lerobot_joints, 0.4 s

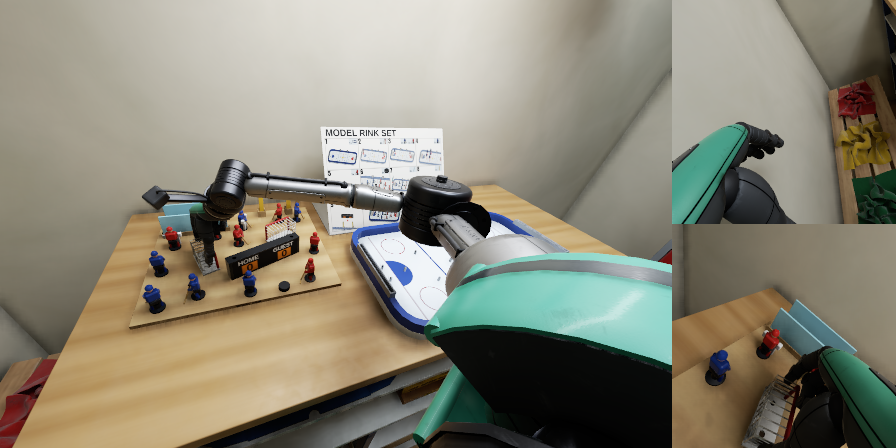R joints 85 53 -80 98 55 -62 62, 611 -194 55, 3 17 -98, 99 -13 1, 47, tips 15 4 124, 15 88 125, 6 43 74, -10 40 67, -21 39 59. L joints -35 61 86 127 89 -97 7, 314 463 233, 0 0 -100, -100 0 0, 96, tips 15 12 123, 21 -106 124, 4 -106 125, -13 -107 122, -28 -104 102. Torso joints 231. Base. Head -46 29. Camera 126 -65 440, 54 -63 -56, -71 -70 10
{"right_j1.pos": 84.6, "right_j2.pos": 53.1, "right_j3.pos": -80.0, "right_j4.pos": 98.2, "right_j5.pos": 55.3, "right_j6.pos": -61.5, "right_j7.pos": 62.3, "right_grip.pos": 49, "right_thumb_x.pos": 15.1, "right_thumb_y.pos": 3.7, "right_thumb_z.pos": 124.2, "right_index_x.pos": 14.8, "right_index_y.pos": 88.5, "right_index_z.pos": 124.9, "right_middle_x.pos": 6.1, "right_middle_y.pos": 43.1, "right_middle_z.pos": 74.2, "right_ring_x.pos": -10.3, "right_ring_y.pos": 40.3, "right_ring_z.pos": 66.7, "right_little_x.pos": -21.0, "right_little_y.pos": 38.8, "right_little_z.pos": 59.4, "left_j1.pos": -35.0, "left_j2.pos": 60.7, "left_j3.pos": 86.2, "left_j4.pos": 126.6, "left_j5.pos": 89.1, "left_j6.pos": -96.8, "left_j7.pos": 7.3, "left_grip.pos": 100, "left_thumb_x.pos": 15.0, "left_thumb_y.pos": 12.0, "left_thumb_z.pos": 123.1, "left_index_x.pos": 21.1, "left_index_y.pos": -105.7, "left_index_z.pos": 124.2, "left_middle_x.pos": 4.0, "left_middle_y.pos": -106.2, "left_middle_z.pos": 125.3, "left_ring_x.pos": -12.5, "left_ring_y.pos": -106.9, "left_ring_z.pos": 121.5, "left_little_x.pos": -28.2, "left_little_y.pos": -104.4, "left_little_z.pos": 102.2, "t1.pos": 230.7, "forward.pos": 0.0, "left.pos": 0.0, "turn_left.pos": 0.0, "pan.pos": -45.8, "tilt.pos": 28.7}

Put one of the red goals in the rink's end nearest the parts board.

{"right_j1.pos": 85.9, "right_j2.pos": 53.6, "right_j3.pos": -78.9, "right_j4.pos": 99.0, "right_j5.pos": 56.8, "right_j6.pos": -63.4, "right_j7.pos": 61.5, "right_grip.pos": 32, "right_thumb_x.pos": 16.0, "right_thumb_y.pos": 22.7, "right_thumb_z.pos": 124.3, "right_index_x.pos": 16.3, "right_index_y.pos": 70.0, "right_index_z.pos": 124.7, "right_middle_x.pos": 6.1, "right_middle_y.pos": 43.2, "right_middle_z.pos": 69.7, "right_ring_x.pos": -10.3, "right_ring_y.pos": 40.2, "right_ring_z.pos": 62.1, "right_little_x.pos": -20.1, "right_little_y.pos": 38.8, "right_little_z.pos": 55.8, "left_j1.pos": -35.0, "left_j2.pos": 60.6, "left_j3.pos": 86.2, "left_j4.pos": 126.6, "left_j5.pos": 89.1, "left_j6.pos": -96.8, "left_j7.pos": 7.3, "left_grip.pos": 100, "left_thumb_x.pos": 15.0, "left_thumb_y.pos": 12.0, "left_thumb_z.pos": 123.1, "left_index_x.pos": 21.1, "left_index_y.pos": -105.7, "left_index_z.pos": 124.2, "left_middle_x.pos": 4.0, "left_middle_y.pos": -106.2, "left_middle_z.pos": 125.3, "left_ring_x.pos": -12.5, "left_ring_y.pos": -106.9, "left_ring_z.pos": 121.5, "left_little_x.pos": -28.2, "left_little_y.pos": -104.4, "left_little_z.pos": 102.2, "t1.pos": 230.7, "forward.pos": 0.0, "left.pos": 0.1, "turn_left.pos": 0.0, "pan.pos": -45.6, "tilt.pos": 28.6}
